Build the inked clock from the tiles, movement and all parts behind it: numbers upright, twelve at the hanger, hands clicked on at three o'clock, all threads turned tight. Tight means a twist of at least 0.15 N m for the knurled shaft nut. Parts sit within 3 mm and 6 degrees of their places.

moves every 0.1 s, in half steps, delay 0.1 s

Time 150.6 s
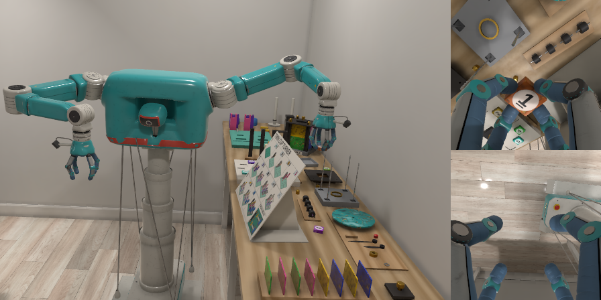C516 R382634608500600500564500577067t500460623i541500623m500540623r460500623e317575641 L599605650500600500515500401027t500521623i521500623m500480623r480500623e573539720

B433500512
B436500512
B440500512
B445500513
B450500512
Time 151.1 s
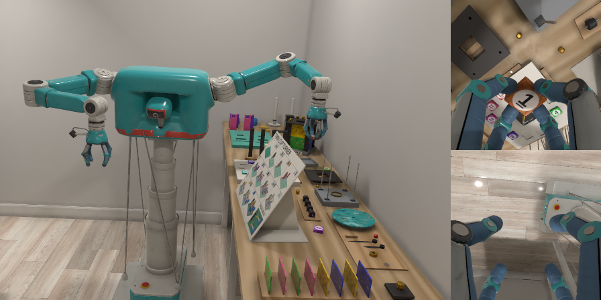C516 R384634639500600500563500578067t500460623i541500623m500540623r460500623e317575667 L600605684500600500517500401027t500521623i521500623m500480623r480500623e573539750

B455500512
B461500512
B467500511
B474500511
Lm501515494 B481500511
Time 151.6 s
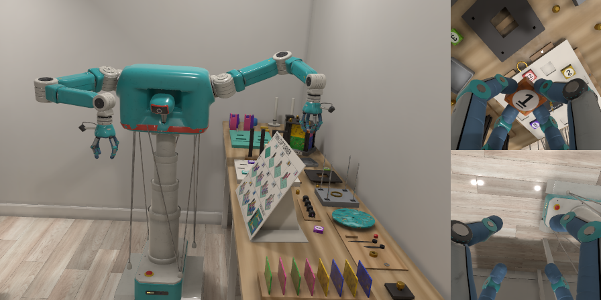C516 R384634662500600500561500579067t500460623i541500623m500540623r460500623e318575690 L600605711500600500518500402027t500521623i521500623m500480623r480500623e572539777

B489500509
hold
hold
hold
Lm501515493
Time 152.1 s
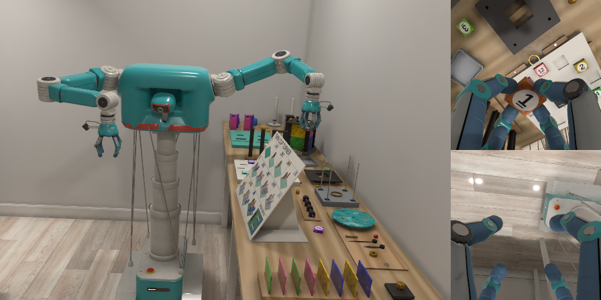C516 R386634665500600500560500580067t500460623i541500623m500540623r460500623e319575691 L601605718500600500520500402027t500521623i521500623m500480624r480500623e571539783

hold
Lm501515493
Lm501515493
Lm501515493
Lm501515493
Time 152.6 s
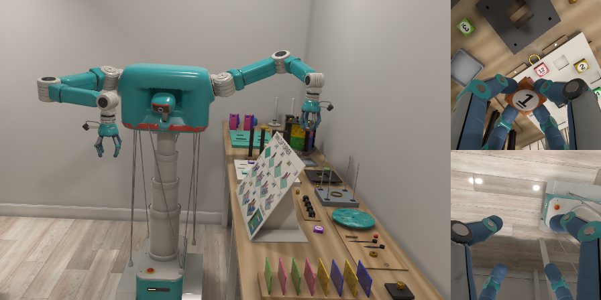C516 R386634665500600500560500580067t500460623i541500623m500540623r460500623e319575691 L601605718500600500520500402027t500521623i521500623m500480624r480500623e571539782

Lm501515493
L497500499500496500500m501515494 B500500500
L489514493500482500500m501515494
L479532484500466500500m501515493
L466552472500446500500m501515493
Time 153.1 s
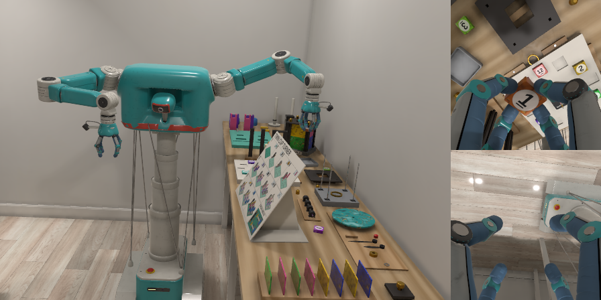C516 R386634665500600500560500580067t500460623i541500623m500540623r460500623e319575691 L600607717500600500529500404027t500521623i521500623m500480624r480500623e572540781

L457566465500430500500m501515493
L454572462500422500500m501515493
L451572460500420500500m502515493
L451572460500420500500m502515493
L452572462498420501500m502515493
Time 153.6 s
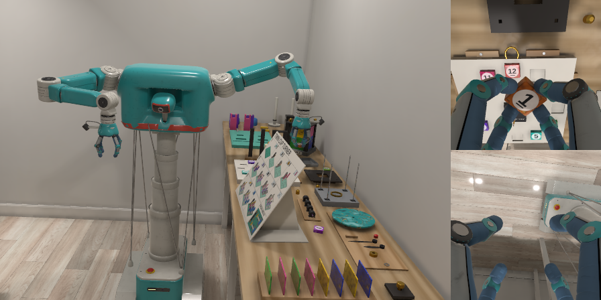C516 R386634665500600500560500580067t500460623i541500623m500540623r460500623e319575691 L589624708500600500578500437027t500521623i521500623m500480624r480500623e575542772

L454572462498422501500m502515493
L457570465500426500500m502515493
L469560475500446500500m502515493
L482546485500468500500m502515493
L492524496m502515493
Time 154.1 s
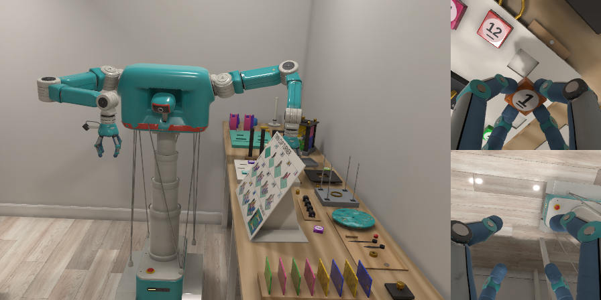C516 R386634665500600500560500580067t500460623i541500623m500540623r460500623e319575691 L578644698500600500600500497027t500521623i521500623m500480624r480500623e578551758

Lm502515493
Lm502515493
Lm502515493
L501498504m502515493
L512508515500498500500m502515493
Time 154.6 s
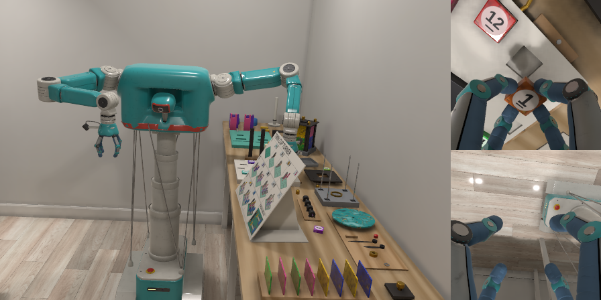C516 R386634665500600500560500580067t500460623i541500623m500540623r460500623e319575691 L577647697500600500600500503027t500521623i521500623m500480624r480500623e578552756

L520518525500496500500m502515493
L517526524m502515493
L512530515m502515493
L505524509m502515493
L501516504m502515493
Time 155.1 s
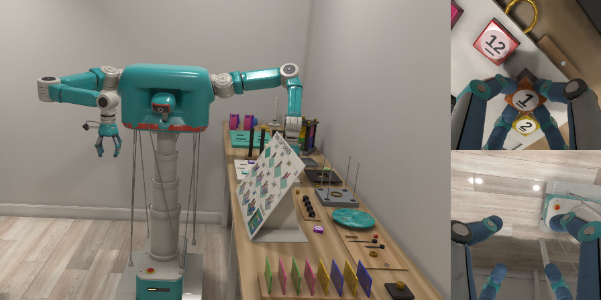C516 R386634665500600500560500580067t500460623i541500623m500540623r460500623e319575691 L581654702500600500600500505027t500521623i521500623m500480624r480500623e579554756

Lm502515493
Lm502515493
Lm502515494
Lm502515494
Lt500493497i490500496m501511496r509500496
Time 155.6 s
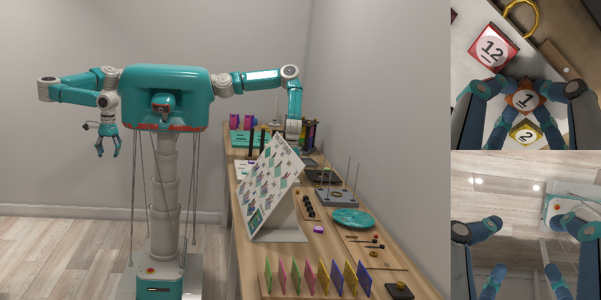C516 R386634665500600500560500580067t500460623i541500623m500540623r460500623e319575691 L581655702500600500600500504027t500521623i521500623m500480623r480500623e579554756

Lt500498499i497500499m500503499r503500499
Lt500501500i501500500m500499500r499500500
L500500500t500502500i502500500m500498500r498500500
Lt500503500i503500500m500497500r497500500
Lt500504500i504500500m500494500r495500500
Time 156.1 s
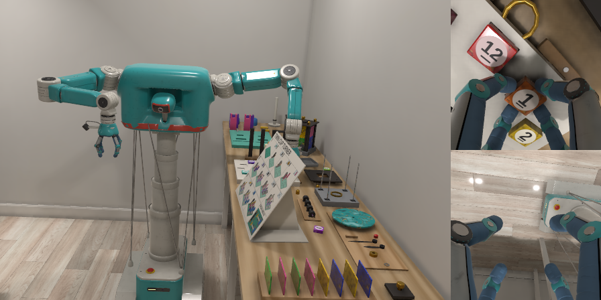C516 R386634665500600500560500580067t500460623i541500623m500540623r460500623e319575691 L581655702500600500600500504030t500523623i523500623m500479623r479500623e579554756

Lt500505500i506500500m500491500r494500500
Li506500500m500491500r494500500
Li505500500m500493500r495500500
Lt500502500i504500500m500495500r496500500
L501494502
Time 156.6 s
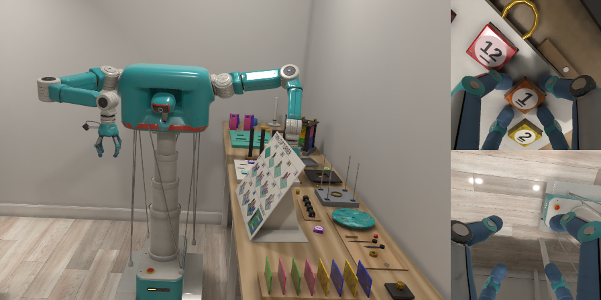C516 R386634665500600500560500580067t500460623i541500623m500540623r460500623e319575691 L581655702500600500600500504044t500528623i529500623m500471623r473500623e579554756

L503472503500498500500
L512452509498490501500t500498499i497500499m500503499r503500499
L536444529500468500500t500494499i491500498m500509498r509500498
L562448547500444500500t500499500i498500500m500502500r502500500
L580468560500430500500t500496499i495500499m500506499r505500499
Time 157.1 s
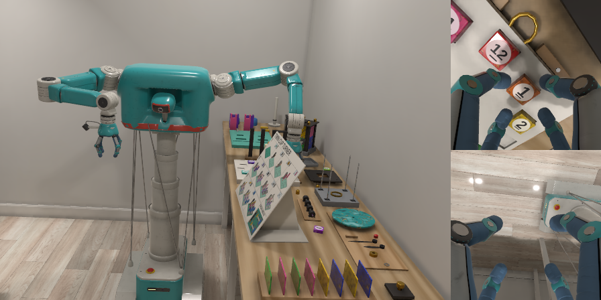C516 R386634665500600500560500580067t500460623i541500623m500540623r460500623e319575691 L585647704500600500599500515042t500527622i528500622m500471622r473500622e578550761

L588488566500424500500t500503501i502500501m500499501r497500501
L591494567502422499500r497500501
L591494567502422499500m500498501
L589496568500422500500
L589496568500422500500
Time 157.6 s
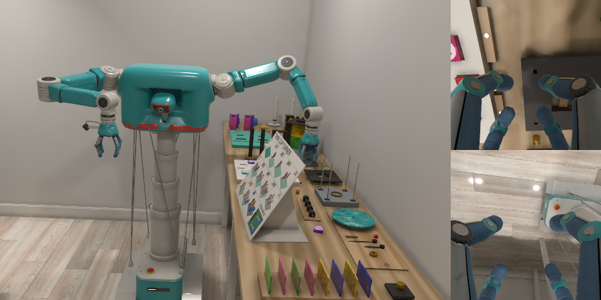C516 R386634665500600500560500580067t500460623i541500623m500540623r460500623e319575691 L608643721500600500566500575041t500527623i527500623m500473623r473500623e576545768

L589496568500422500500
L583496563502428499500
L565496549502444499500
L545496535500460500500
L523496517500480500500
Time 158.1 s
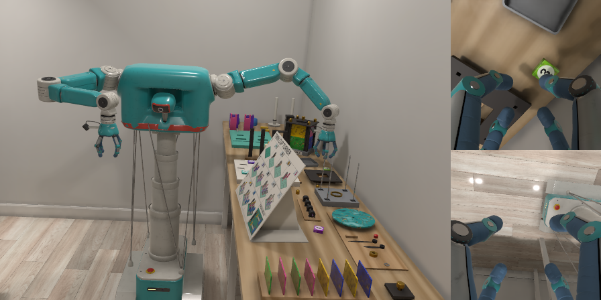C516 R386634665500600500560500580067t500460623i541500623m500540623r460500623e319575691 L630642739500600500502500600042t500528623i527500623m500473623r473500623e578549766

hold
L500498500
hold
Li501500500m500499500r502500501
hold
Lr506500498
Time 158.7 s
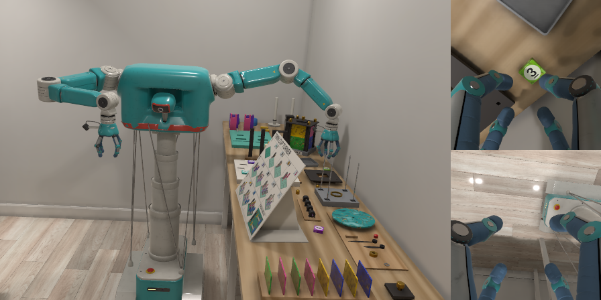C516 R386634665500600500560500580067t500460623i541500623m500540623r460500623e319575691 L632642740500600500496500600042t500528623i528500623m500472623r473500624e578549766

Lr506500498
Lr506500498
Lr506500498
Lr505500498
Lr505500498
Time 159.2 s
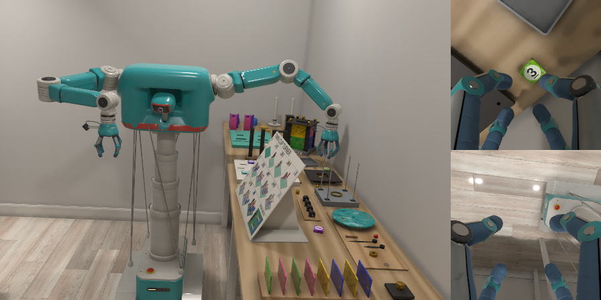C516 R386634665500600500560500580067t500460623i541500623m500540623r460500623e319575691 L632642740500600500496500600043t500528623i528500623m500472623r482500621e578549766

Lr505500498
Lr505500498
Lr505500497
Lr505500497
Lr505500497
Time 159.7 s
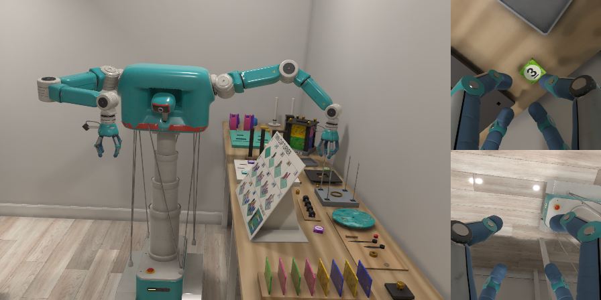C516 R386634665500600500560500580067t500460623i541500623m500540623r460500623e319575691 L632642740500600500496500600043t500528623i528500623m500472623r488500618e578549766

L501502502500498500500r507500496
L505518507r507500496
L509534512500498500500r507500496
L509548512500498500500r506500495
L507552506r506500495
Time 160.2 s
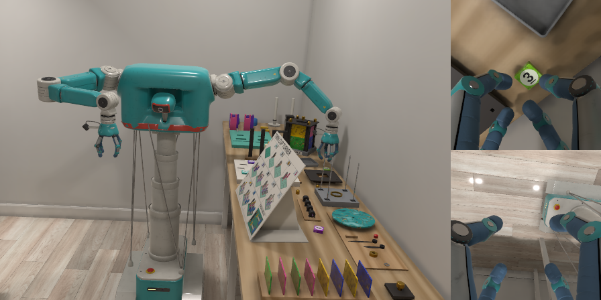C516 R386634665500600500560500580067t500460623i541500623m500540623r460500623e319575691 L634649741500600500495500600043t500528623i528500623m500472623r497500612e579554763

L503544503r506500495
L501536502r506500495
L499532503r506500495
L499528503r505500495
Lr505500494
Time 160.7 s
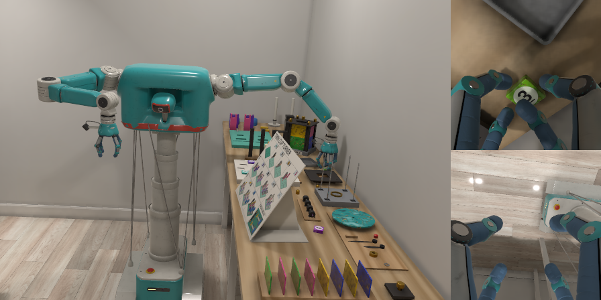C516 R386634665500600500560500580067t500460623i541500623m500540623r460500623e319575691 L634658742500600500495500600043t500528623i528500623m500472623r504500606e580560760

L500502500r505500494
Lr505500494
Lr505500494
Lt500494500m500503501r504500494
Lr504500494
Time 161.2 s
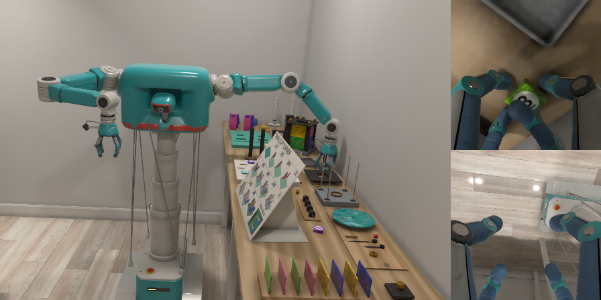C516 R386634665500600500560500580067t500460623i541500623m500540623r460500623e319575691 L634660742500600500495500600042t500527623i528500623m500472623r512500597e580562759

Lt500493500m500503501r504500494
Lt500494500m500504501r504500494
Lt500496500r503500494
Lm500504501r503500494
Lm500505499r502500494
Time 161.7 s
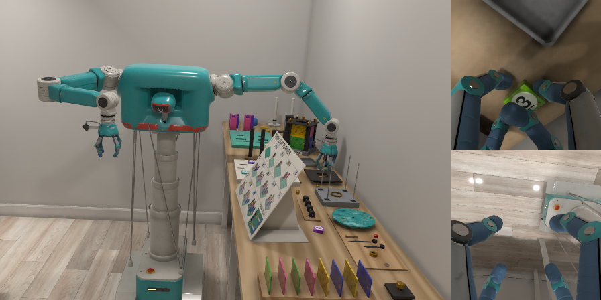C516 R386634665500600500560500580067t500460623i541500623m500540623r460500623e319575691 L634659742500600500495500600031t500519624i528500623m500475625r517500589e580562759

Lt500498499m500505499
Lr501500496
Lt500496498r500500496
Lt500496498
Lr500500497
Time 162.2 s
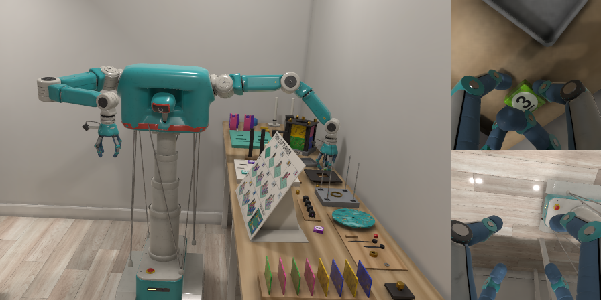C516 R386634665500600500560500580067t500460623i541500623m500540623r460500623e319575691 L634660742500600500495500600029t500518623i528500623m500476625r518500582e580562759

Lt500495498r500500497
L501494502
L501470502
L495442498500506500500
L477418485500526500500t500497499
